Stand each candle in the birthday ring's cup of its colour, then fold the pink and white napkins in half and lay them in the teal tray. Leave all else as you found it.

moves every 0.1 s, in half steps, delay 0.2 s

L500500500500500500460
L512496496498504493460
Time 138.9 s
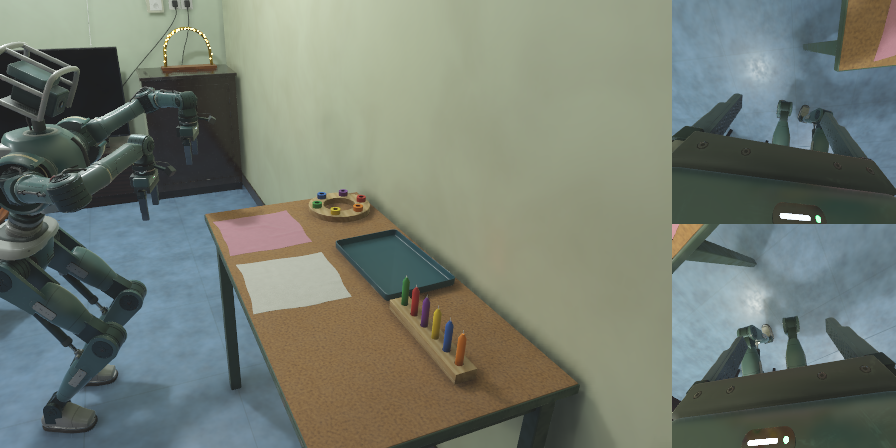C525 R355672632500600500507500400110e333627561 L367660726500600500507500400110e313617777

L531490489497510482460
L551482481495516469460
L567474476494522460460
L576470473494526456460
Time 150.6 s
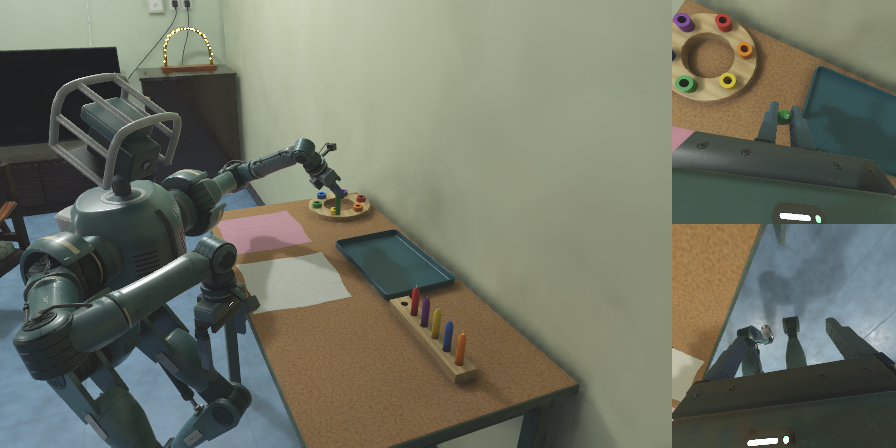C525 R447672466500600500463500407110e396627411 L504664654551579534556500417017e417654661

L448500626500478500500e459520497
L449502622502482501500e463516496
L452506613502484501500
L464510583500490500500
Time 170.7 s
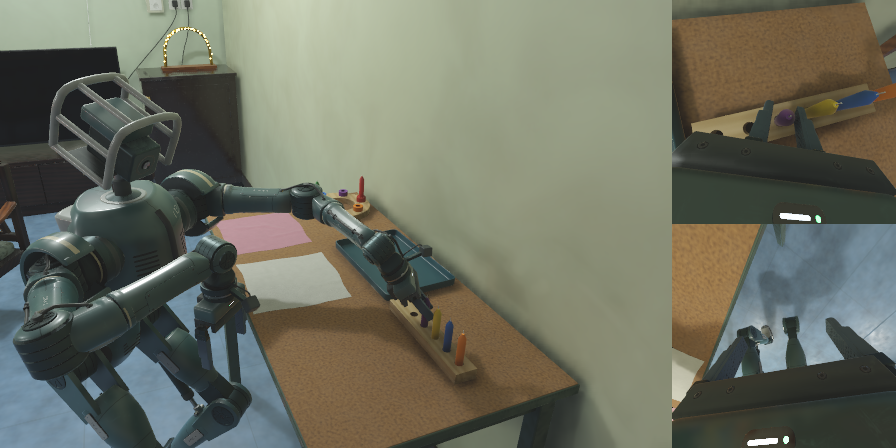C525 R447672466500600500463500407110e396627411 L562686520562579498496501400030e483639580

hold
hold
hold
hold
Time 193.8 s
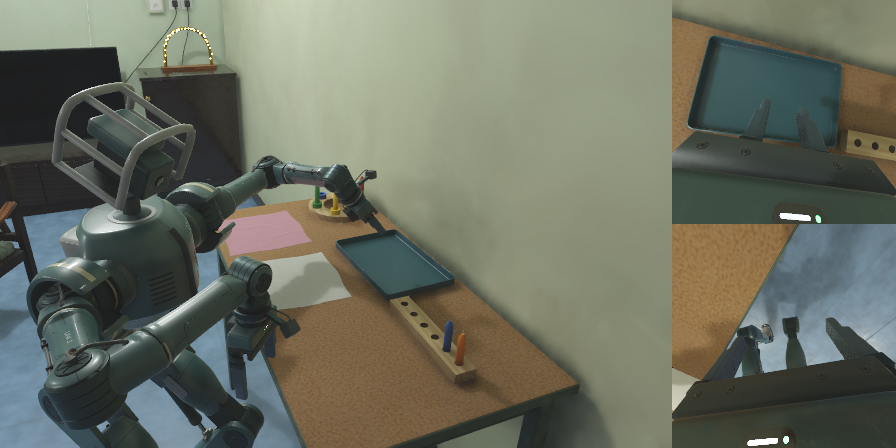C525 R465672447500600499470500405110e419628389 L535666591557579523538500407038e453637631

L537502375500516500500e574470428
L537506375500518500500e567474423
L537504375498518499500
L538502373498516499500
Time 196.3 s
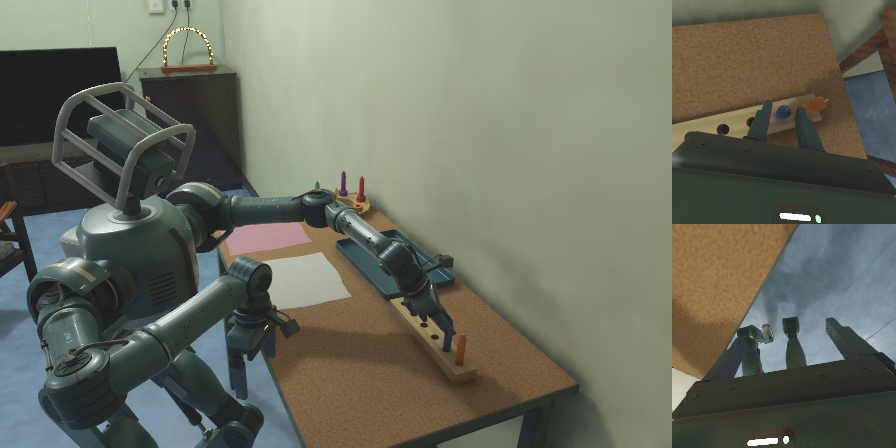C525 R465672447500600500470500405110e419628388 L570681497562579498497500400030e492635559

hold
hold
L502498501500500500482
hold
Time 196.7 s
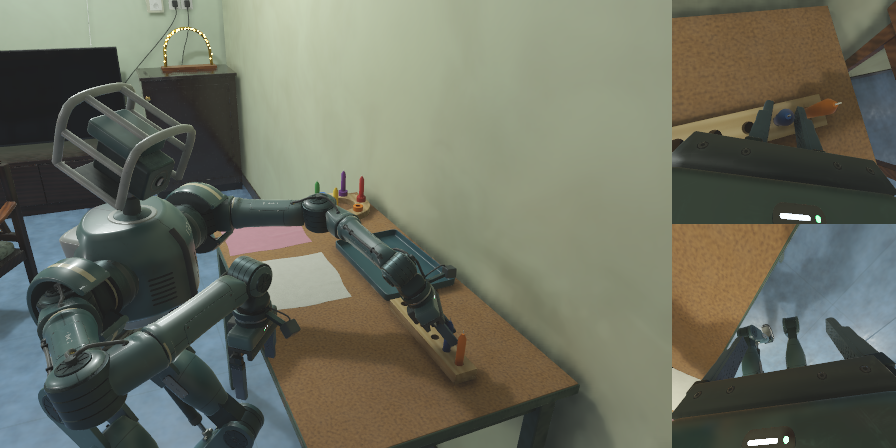C525 R465672447500600500470500405110e419628388 L571686496562579498497500400030e492637557

L500500500
hold
hold
L500500500500500500494
hold
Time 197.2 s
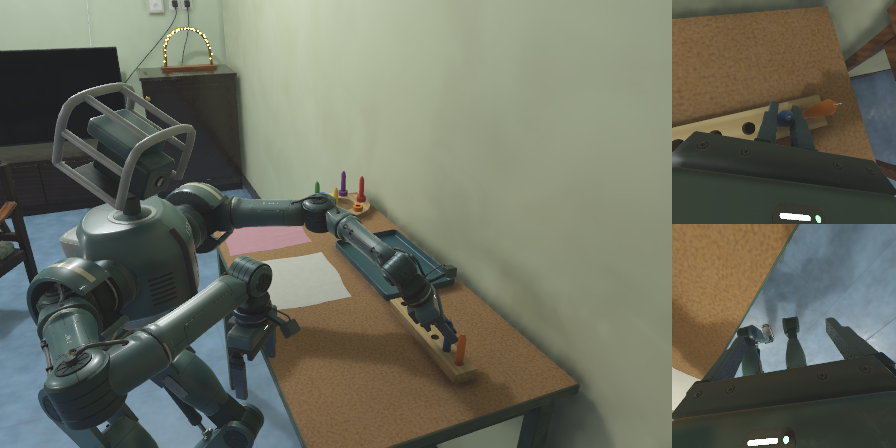C525 R465672447500600500470500405110e419628389 L572686496562579498497500400017e492637557

hold
L500480500
L499454502
L496422513500498500500
L491406533500496500500
L482426568500490500500
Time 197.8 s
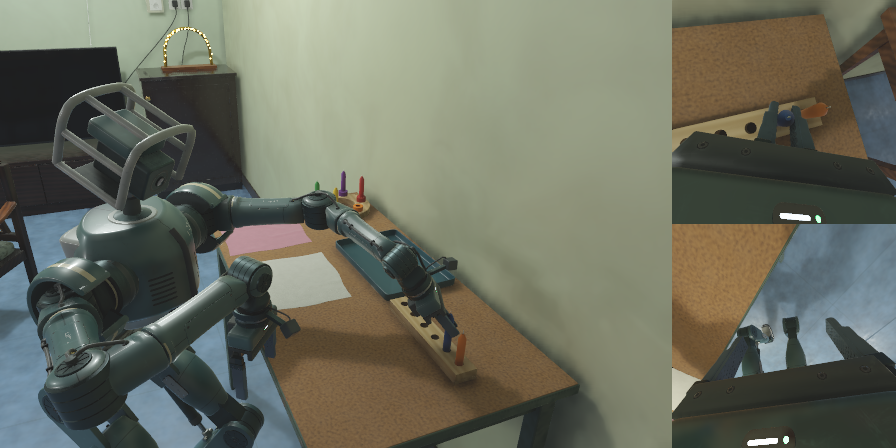C525 R465672447500600500470500405110e419628388 L571676498562579498497500400017e492633558

L474458603500486500500e491470596
L469482625500484500500e483478615
L465496632501482503500
L462502635501480503500
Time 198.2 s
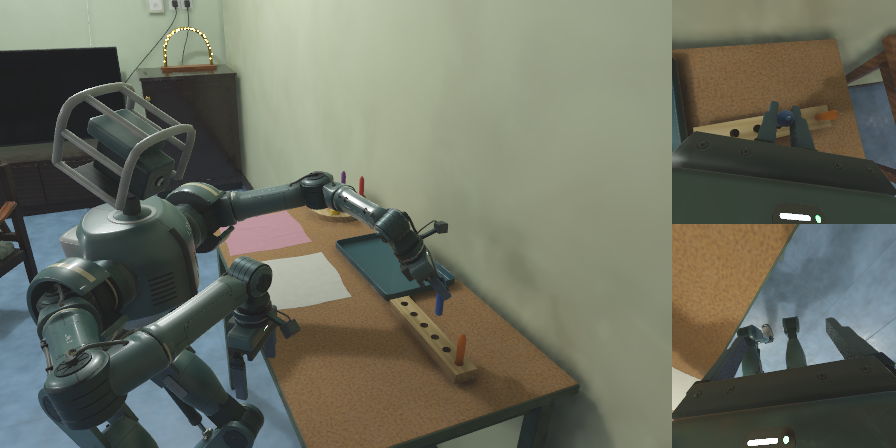C525 R465672447500600500470500405110e419628388 L567665514562578502504499400017e491627571

L464502635500480500500
L464500635500480500500
L464500635502480501500e448508594
L464500635502482501500e441508590
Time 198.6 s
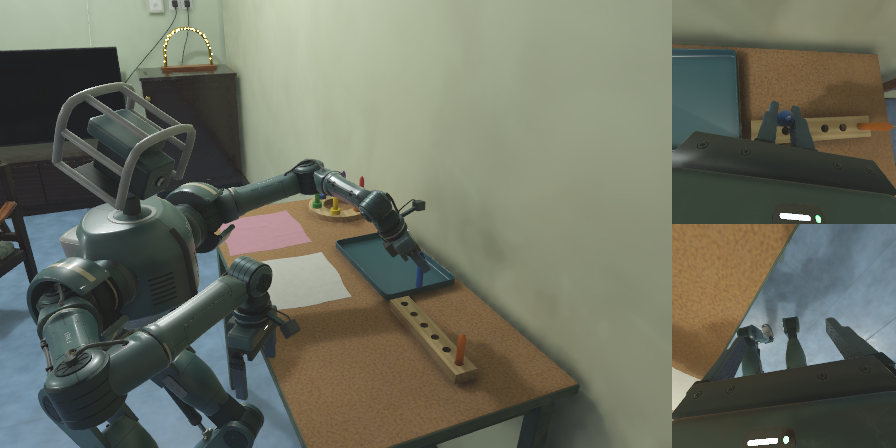C525 R465672447500600500470500405110e419628388 L558665542561578511518499402017e484627595

L464502635500482500500e436516584
L462502633500482500500e433522577
L462500633502480501500e431524568
L462498633501480503500
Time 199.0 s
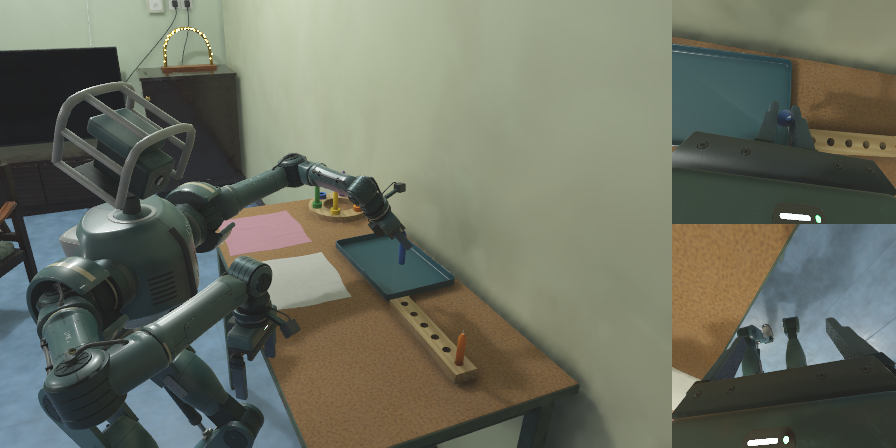C525 R465672447500600500470500405110e419627388 L550665572559578519532499405017e471630615

L464498634500482500500
L464500634500482500500
L462500633500482500500
L463498631502480501500
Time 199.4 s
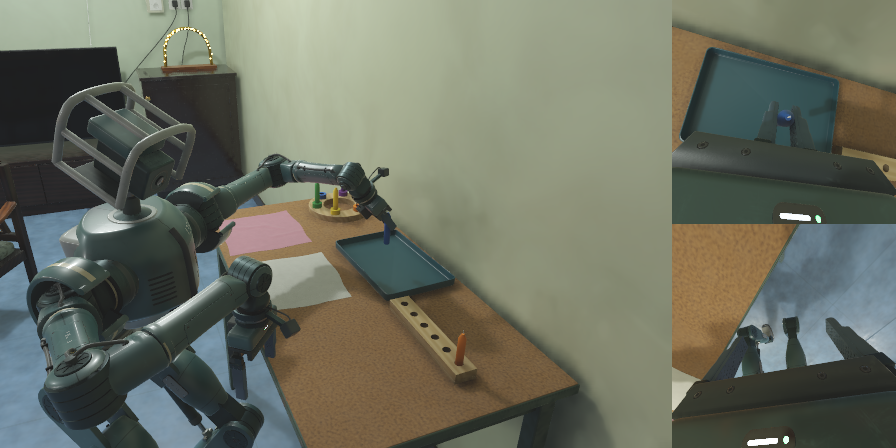C525 R465672447500600500470500405110e419628388 L541665601556579527544500410017e455636629

L462498633502480501500
L462500633500482500500
L462500633500482500500
L462498633500480500500e457524509
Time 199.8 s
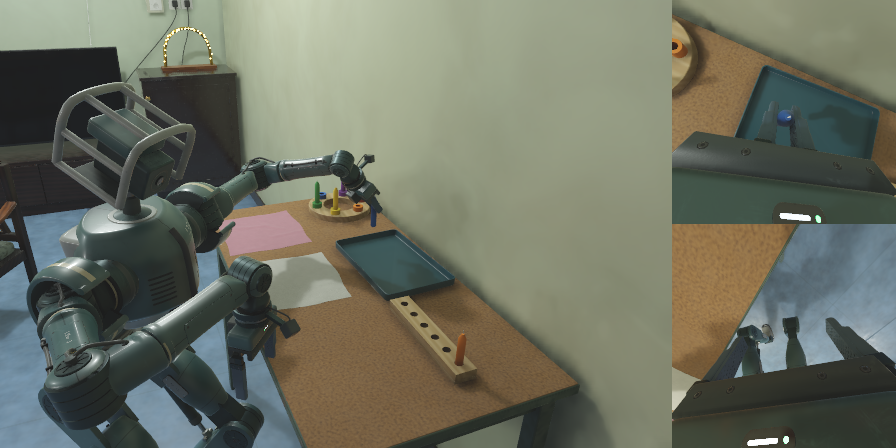C525 R465672447500600500470500405110e419628388 L532665633550579535558500418017e437644637

L463498631502480501500e466526506
L461500630502482501500
L461500630500482500500
L462498633501482498500
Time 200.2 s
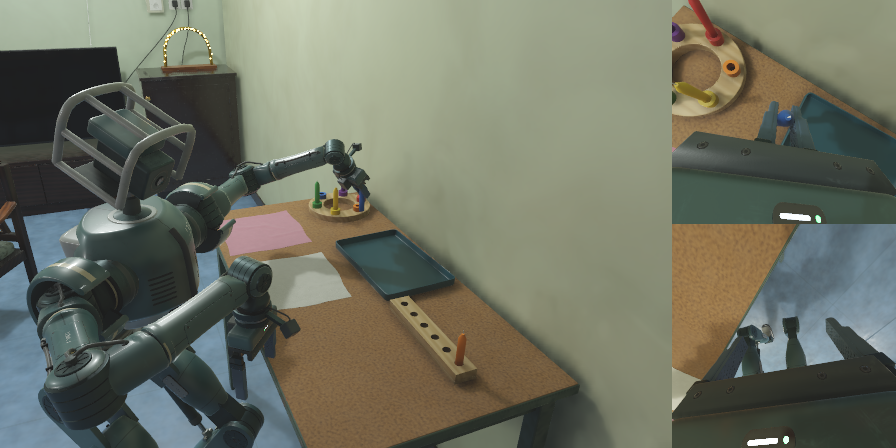C525 R465672447500600500470500405110e419628388 L524665658545579541567500426017e430647639

L464498629503482499500
L463498631503480499500
L459498630500480500500
L446498619500482500500
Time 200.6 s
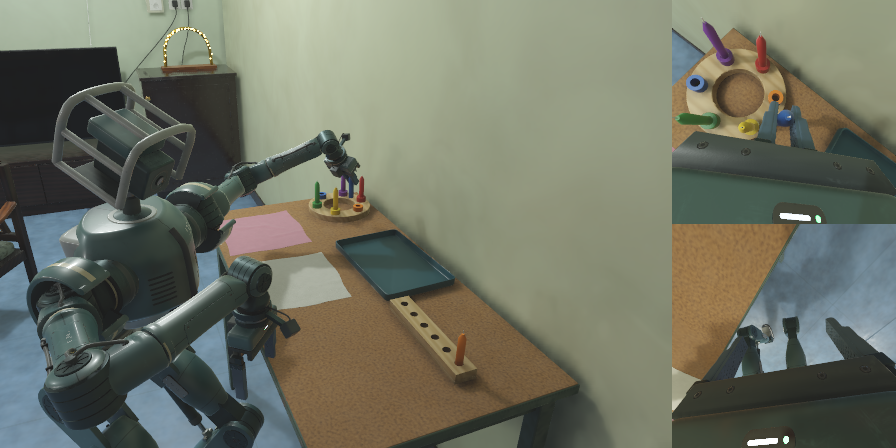C525 R465672447500600500470500405110e419628388 L514665691539579548578500438017e428648639

L431498601503482499500e500504500
L407500577503482499500e473520504
L398504555502484501500
L425508543502490501500
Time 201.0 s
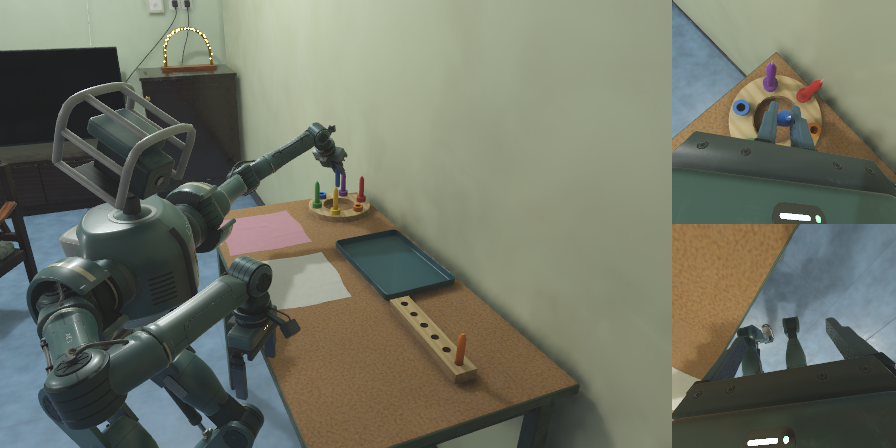C525 R465672447500600500470500405110e419628388 L501665711533579552585500447017e429647639

L462512534
L487510521500498500500
L497504509
L499500502
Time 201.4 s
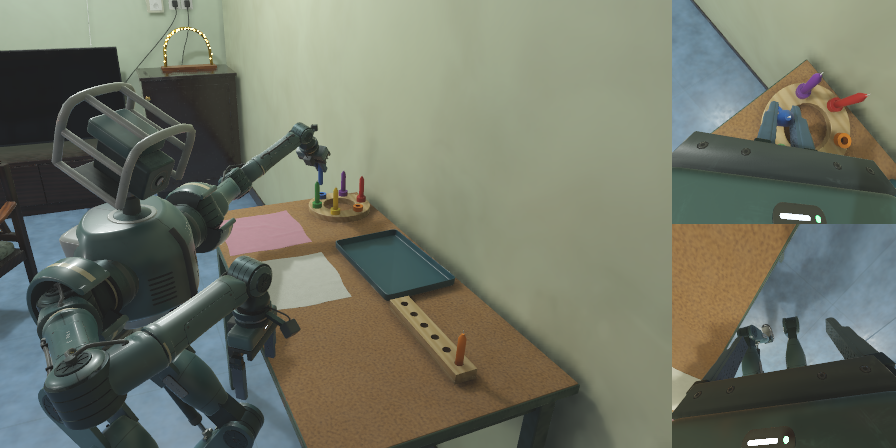C525 R465672447500600500470500405110e419628388 L487668720529579554588500453017e422651640

L500500500
hold
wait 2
L504510506
L506520513
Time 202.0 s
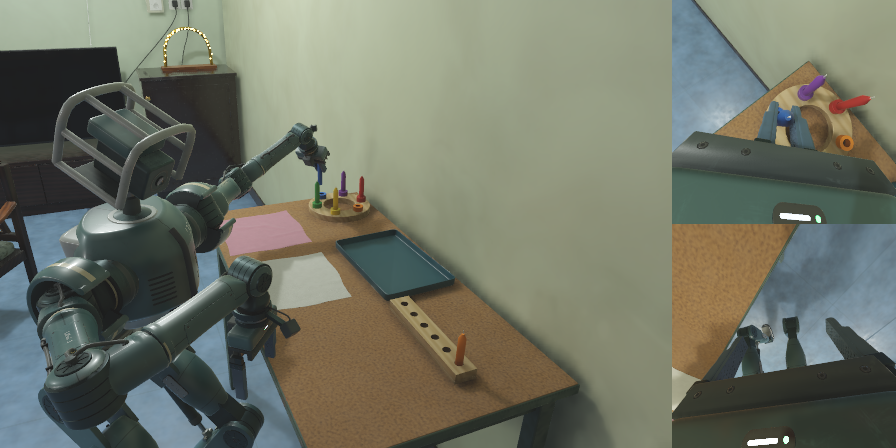C525 R465672447500600500470500405110e419628388 L487668720529579554588500453017e423651640

L506522515
L504522512
L503522509
L504522508
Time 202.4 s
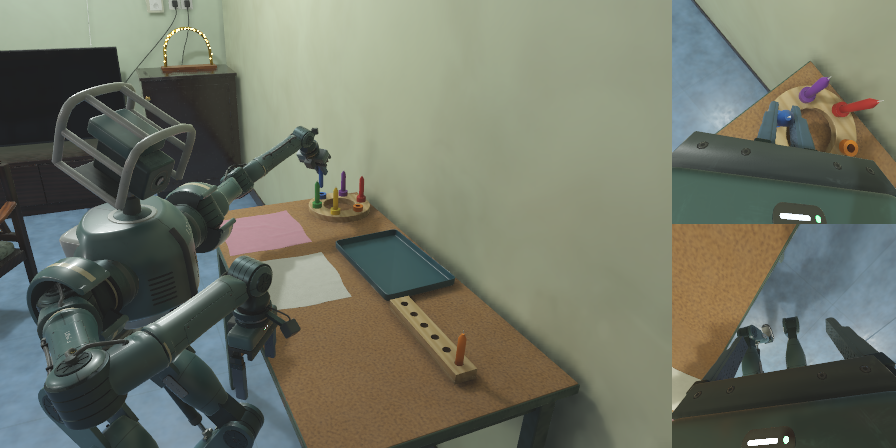C525 R465672447500600500470500405110e419628388 L488672723529579554588500453017e424650640

L503520505
L501518503
L500518500
L500518500
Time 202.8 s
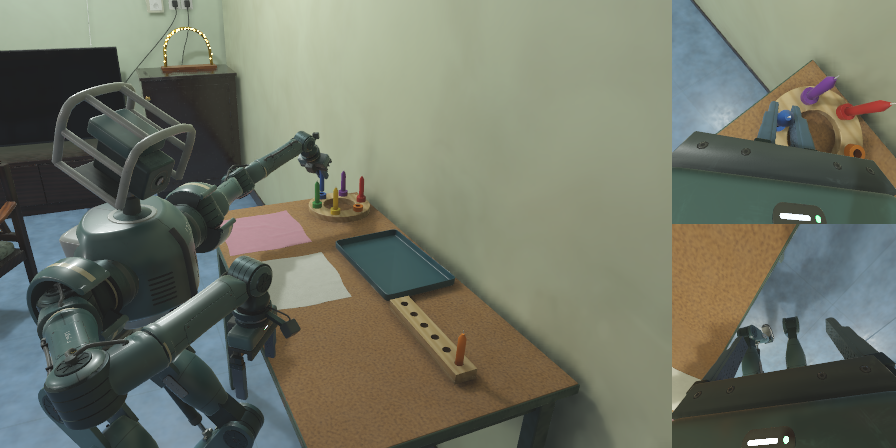C525 R465672447500600500470500405110e419628388 L489676724529579555588500453017e425650640

L500520500
L500520500
L499520502
L500514500
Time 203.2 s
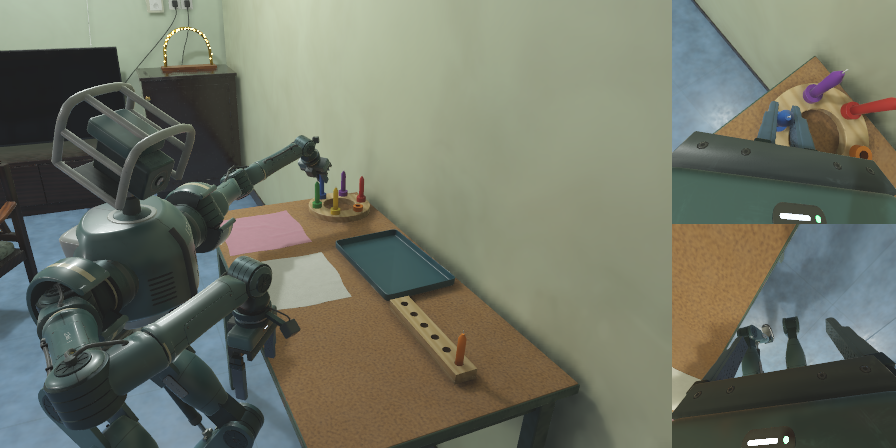C525 R465672447500600500470500405110e419628388 L489681724529579555588500453017e424651640

L500510500
hold
hold
L500502500500500500521
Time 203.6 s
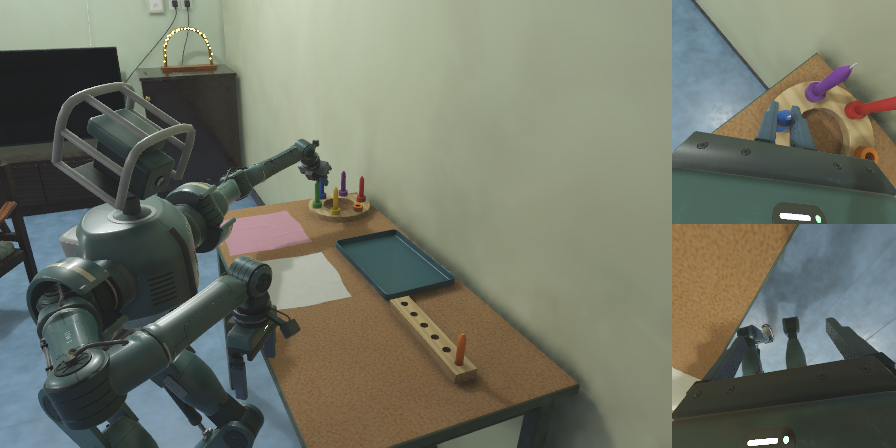C525 R465672447500600500470500405110e419628388 L489683724529578555588500453017e423652640

hold
hold
hold
hold
hold
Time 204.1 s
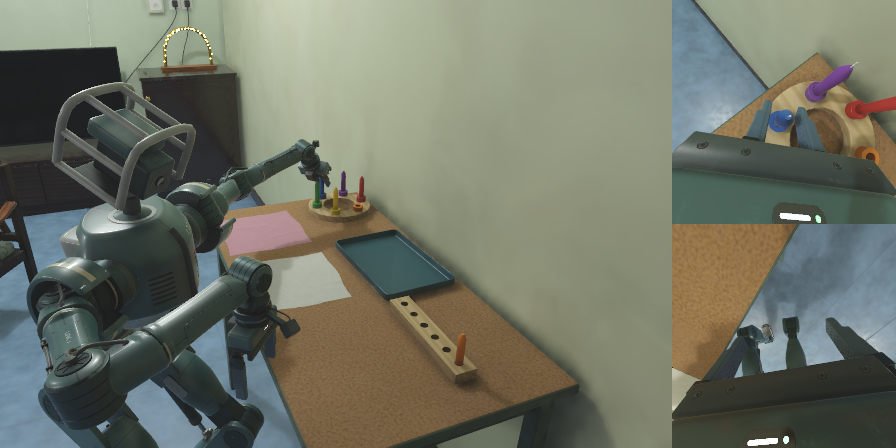C525 R465672447500600500470500405110e419628388 L489683724529578555588500453038e423652640

hold
hold
L500496500
L500480500
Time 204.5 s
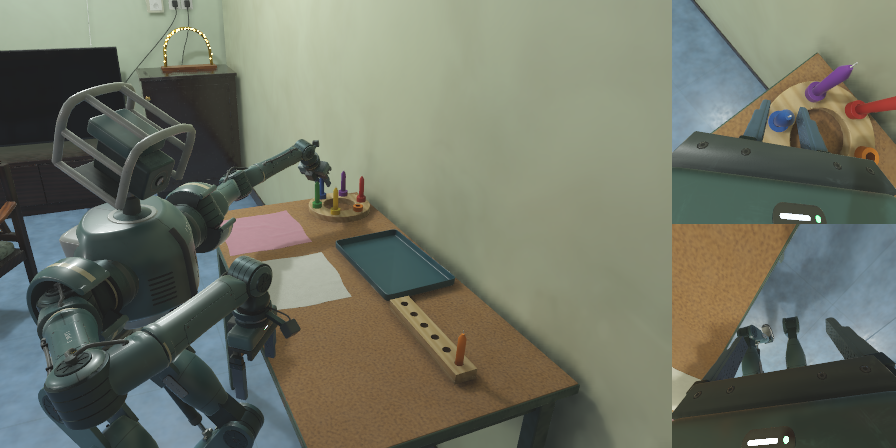C525 R465672447500600500470500405110e419628388 L489683724529578555588500453038e423652640

L500458500
L502430494
L506414481500502500500
L517432449500508500500e497502501
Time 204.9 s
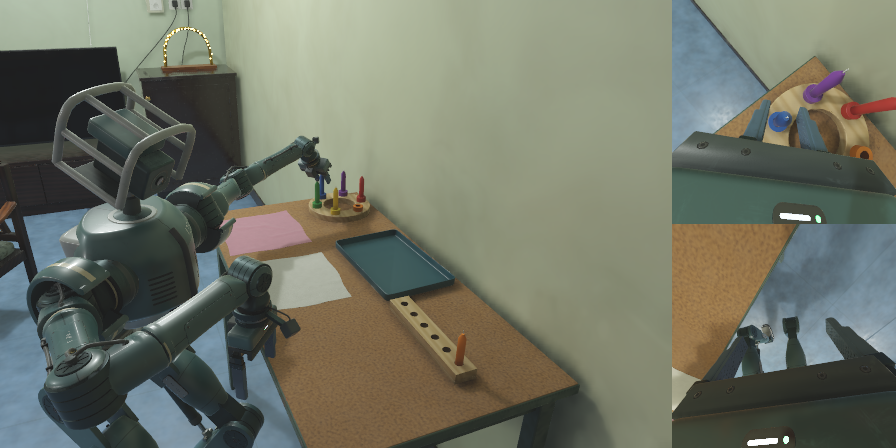C525 R465672447500600500470500405110e419628388 L489679724529578555588500453038e424651640

L527464418500512500500e477522501
L535488394500516500500
L542500379499518502500
L545506371499520502500
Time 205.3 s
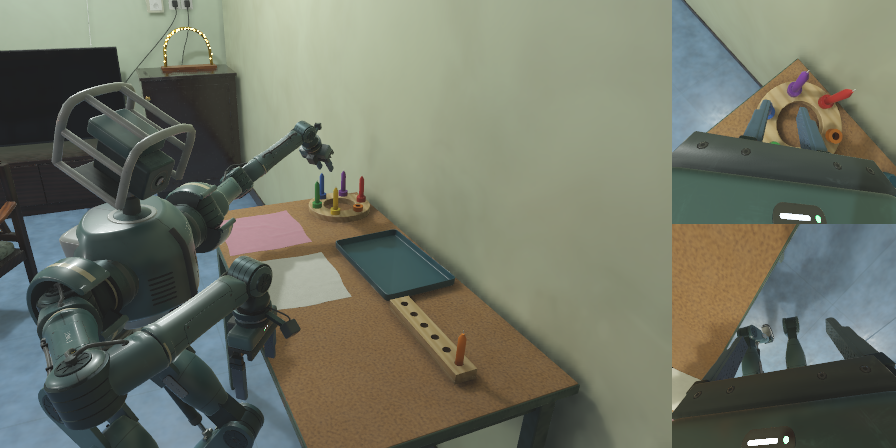C525 R465672447500600500470500405110e419628388 L492665714532578553586500448038e423651640

L545508370500522500500
L543508371498520499500e494512498
L543508371497520501500e509506499
L545506370497522501500e513498500
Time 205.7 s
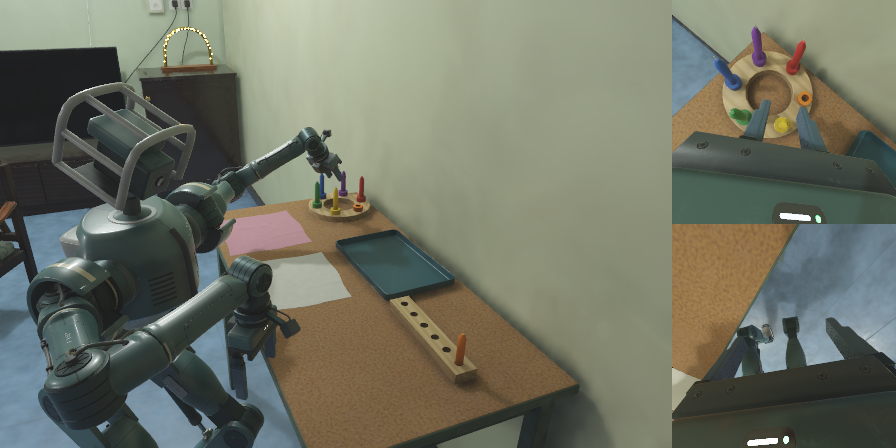C525 R465672447500600499470500405110e419628389 L502664687539578549577501436038e416654640

L545508370497522501500e521490501
L545508370498520499500e527486501
L543506369498520499500e536482499
L543506371497520501500e547478497
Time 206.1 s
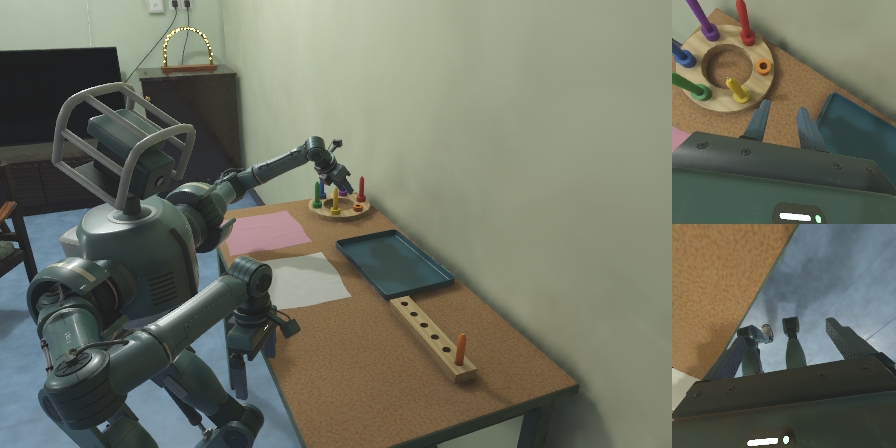C525 R465672447500600499470500405110e419628388 L512665660546578542567500426038e419654640

L543504371499522502500
L543504371500522500500
L543504371498520499500
L542504373498520499500
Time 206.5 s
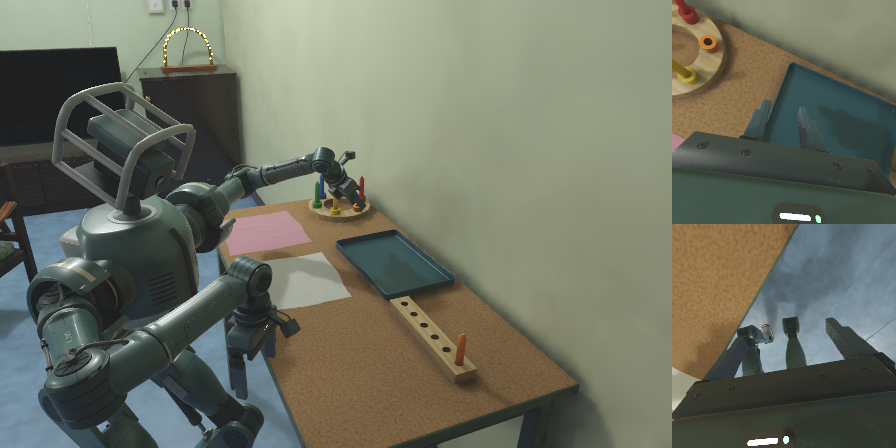C525 R465672447500600499470500405110e419628389 L521666632551579534555501416038e429649639

L542504373500520500500
L542504373500520500500
L543502371497520501500
L542502373497520501500e580458450
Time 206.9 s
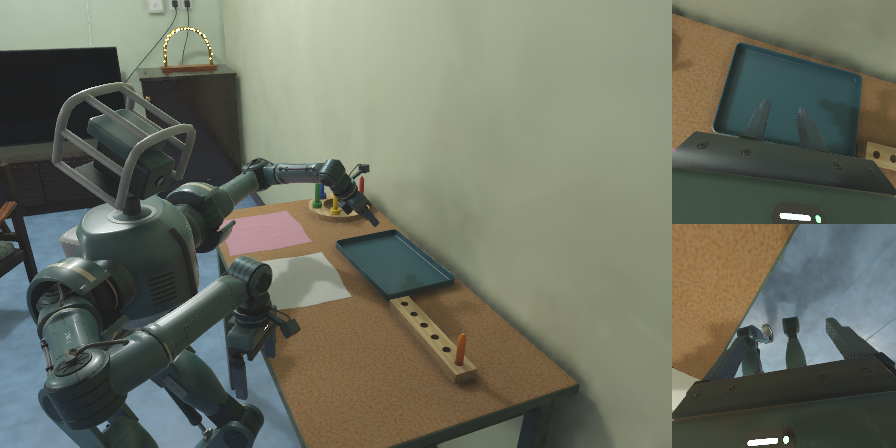C525 R465672447500600499470500405110e419628389 L531666604556578527542501409038e444641635

L542502373500522500500e578458442
L542502373500520500500e576464435
L540504372498520499500e572472429
L541502370498520499500
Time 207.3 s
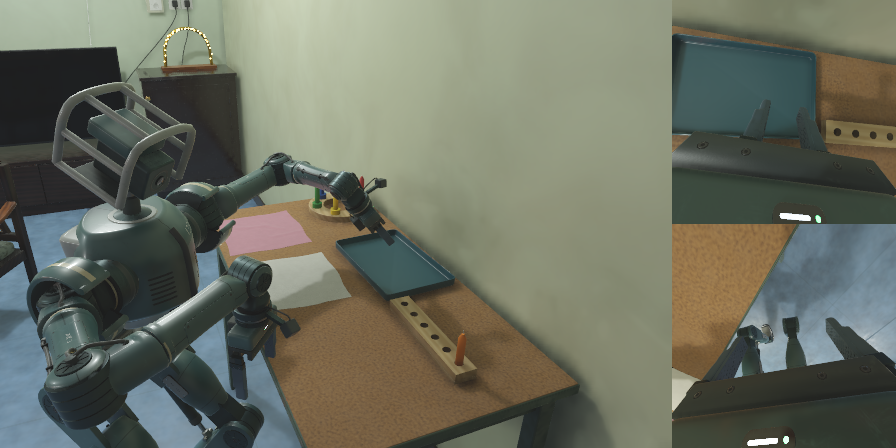C525 R465672447500600499470500405110e419628389 L542667573559579516526501403038e466631620

L540502372500520500500
L540502372500522500500
L540502372498522499500e549486409
L539502374498520499500
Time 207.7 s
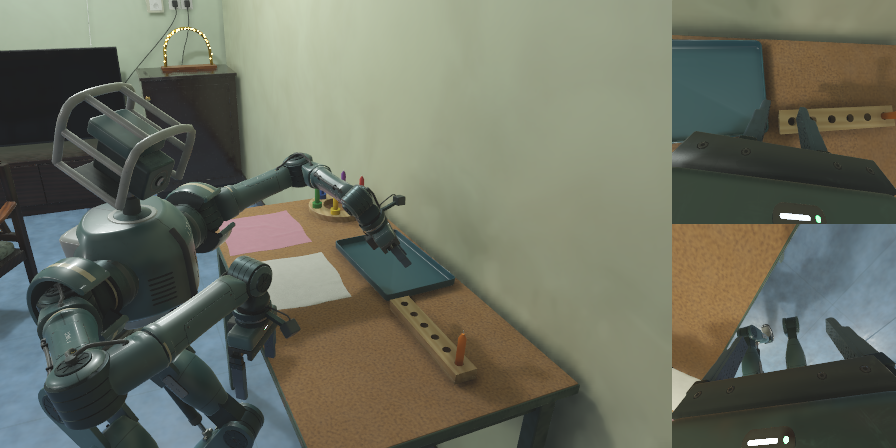C525 R465672447500600499470500405110e419628389 L551668545561579508512501401038e481627602

L539502374500520500500
L542502373500520500500
L542502373499520497500
L539502376499520497500e514506387
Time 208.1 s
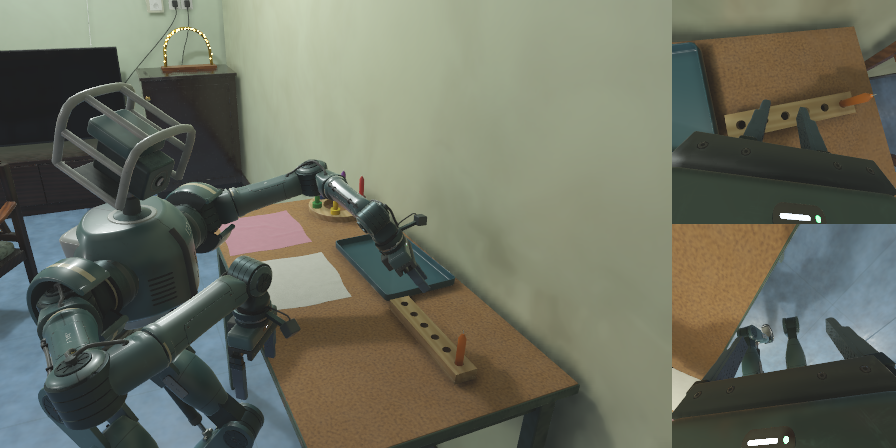C525 R465672447500600499470500405110e419628389 L560668517561579498497500400038e489626579

L538502384498520499500
L529500411500514500500
L518500445501510498500
L510498476
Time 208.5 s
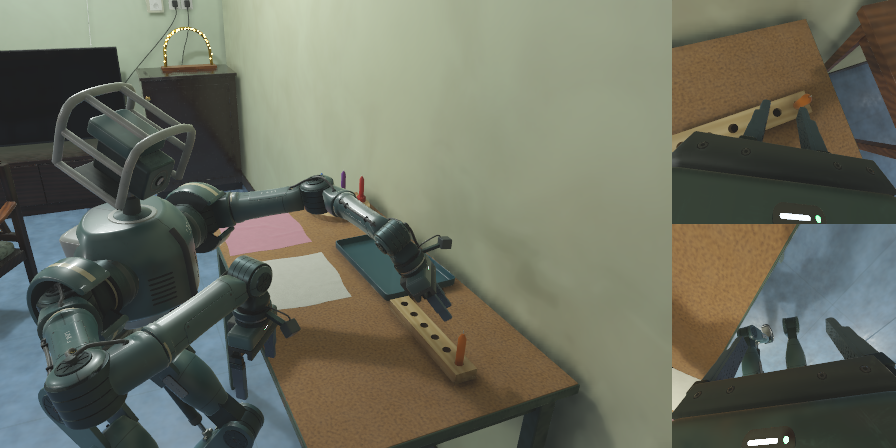C525 R465672447500600499470500405110e419628389 L567668493560579490484500401038e491628560

hold
hold
hold
L502500501
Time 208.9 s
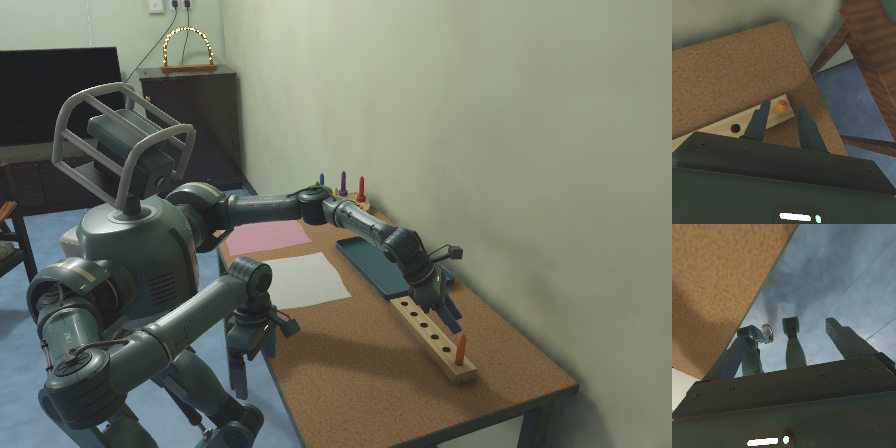C525 R465672447500600499470500405110e419628389 L570668486560579487479500402038e491629551

hold
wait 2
L506516500
L513536498
L521558494
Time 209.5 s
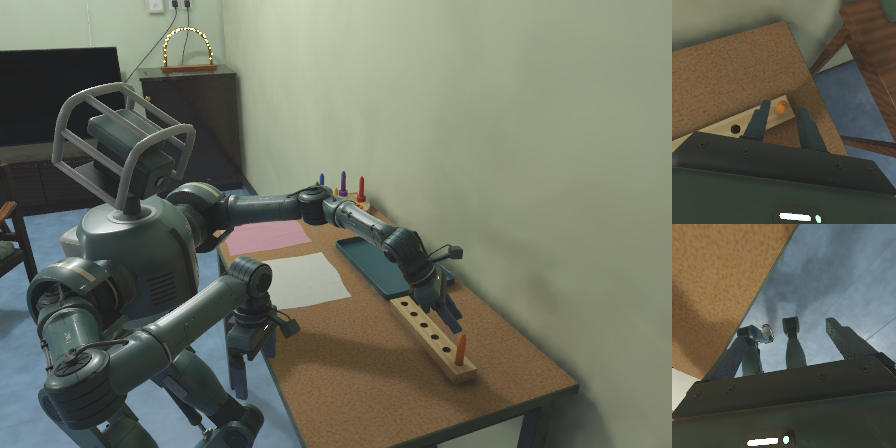C525 R465672447500600500470500405110e419628388 L570669486561579487479500402038e491629551

L525568494500500500492
L521562494
L516544497
L509522499
